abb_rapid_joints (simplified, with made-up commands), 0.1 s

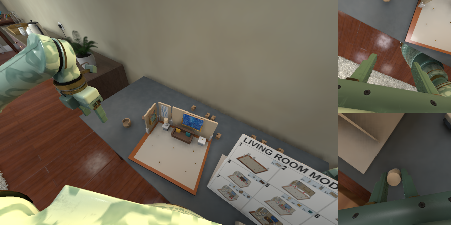R joints 71 69 -117 53 149 -72 -124, 328 -585 44, -13 26 -96, 92 38 -2, 26. L joints 51 70 -34 130 145 -143 98, 336 330 320, 0 1 -100, -21 -98 -1, 70. Torso joints 415. Base. Head 12 49. Camera 118 15 650, 65 13 -75, 20 -98 0
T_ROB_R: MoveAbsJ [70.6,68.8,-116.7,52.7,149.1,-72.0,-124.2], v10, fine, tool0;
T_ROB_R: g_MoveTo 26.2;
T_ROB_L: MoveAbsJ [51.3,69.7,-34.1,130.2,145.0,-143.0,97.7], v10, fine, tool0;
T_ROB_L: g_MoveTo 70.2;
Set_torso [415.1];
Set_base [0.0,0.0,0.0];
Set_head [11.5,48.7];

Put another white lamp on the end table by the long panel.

T_ROB_R: MoveAbsJ [76.2,73.5,-117.1,61.9,144.2,-71.3,-114.5], v400, fine, tool0;
T_ROB_R: g_MoveTo 20.3;
T_ROB_L: MoveAbsJ [51.2,69.8,-34.0,130.3,145.0,-142.9,97.6], v10, fine, tool0;
